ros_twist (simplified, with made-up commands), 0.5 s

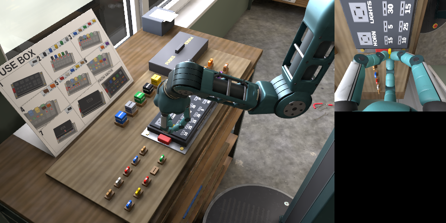R 391 73 84, -1 1 -100, -77 64 1, 3, tips 0 -12 152, 8 5 151, -8 4 151. Base. Camera 192 638 756, 25 -66 -71, -94 -35 -1

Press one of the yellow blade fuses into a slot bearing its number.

twist: {linear: {x: -0.022, y: -0.213, z: -0.004}, angular: {x: 0.00, y: 0.00, z: 0.00}}
gripper: {position: 0.000}
thumb: {thumb_x: 0.000, thumb_y: 0.000, thumb_z: 0.000}
index: {index_x: 0.000, index_y: 0.000, index_z: 0.000}
middle: {middle_x: 0.000, middle_y: 0.000, middle_z: 0.000}
cmd_vel: {linear: {x: 0.000, y: 0.000}, angular: {z: 0.000}}
